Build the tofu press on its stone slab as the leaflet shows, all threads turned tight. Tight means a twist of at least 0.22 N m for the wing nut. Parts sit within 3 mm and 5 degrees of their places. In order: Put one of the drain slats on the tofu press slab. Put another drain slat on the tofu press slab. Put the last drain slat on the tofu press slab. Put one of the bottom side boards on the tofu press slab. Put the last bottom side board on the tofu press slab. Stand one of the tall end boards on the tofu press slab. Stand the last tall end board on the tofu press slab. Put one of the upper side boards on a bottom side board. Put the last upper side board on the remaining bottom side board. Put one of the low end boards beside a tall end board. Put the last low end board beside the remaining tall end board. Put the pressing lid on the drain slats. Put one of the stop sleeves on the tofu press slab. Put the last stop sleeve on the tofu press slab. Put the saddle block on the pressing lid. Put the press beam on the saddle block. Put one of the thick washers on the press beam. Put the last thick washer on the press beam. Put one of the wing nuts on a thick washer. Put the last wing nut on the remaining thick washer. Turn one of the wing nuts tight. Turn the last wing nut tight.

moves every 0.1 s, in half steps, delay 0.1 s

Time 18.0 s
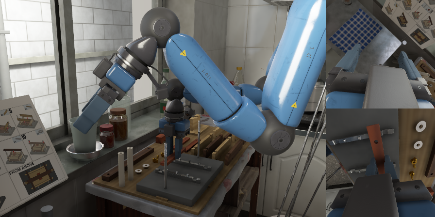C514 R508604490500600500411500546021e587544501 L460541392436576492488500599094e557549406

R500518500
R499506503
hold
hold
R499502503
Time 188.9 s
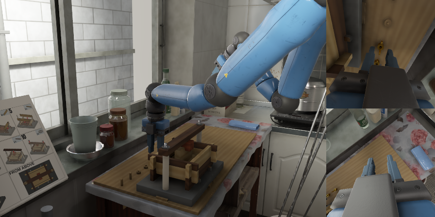C514 R559550606465576554584500555032e611559525 L491610518500600500412500547029e539536458

L497536503502500499500
L499538503
L497532503
L498526505
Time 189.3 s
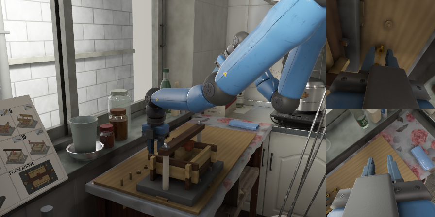C514 R559550606465577554584500555032e611559525 L491616518500600500412500547029e538535459

L500520504
hold
hold
L497504503500500500471
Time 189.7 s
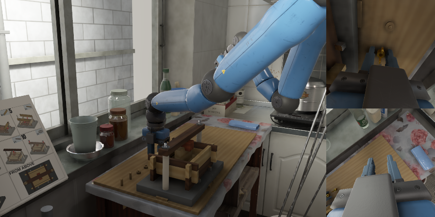C514 R559550606465577554584500555032e611559525 L492619518500600501412500547029e538534460

L497504503
hold
hold
hold
hold
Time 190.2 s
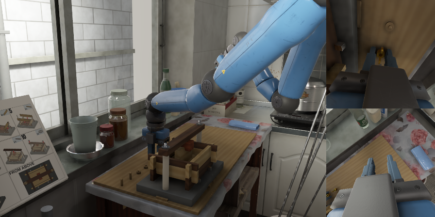C514 R559550606465577554584500555032e611559525 L491619518500600501412500547016e538534460

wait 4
L498504505
L496506506
hold
L497506503
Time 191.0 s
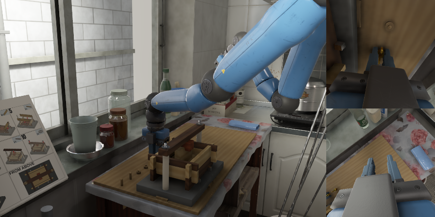C514 R559550605465576554584500555032e611559525 L491619519500600501412500547016e537533461

hold
L499504503
R497494503e502490495 L499496503e503500492
R499476503e502474495 L497480503e502480493
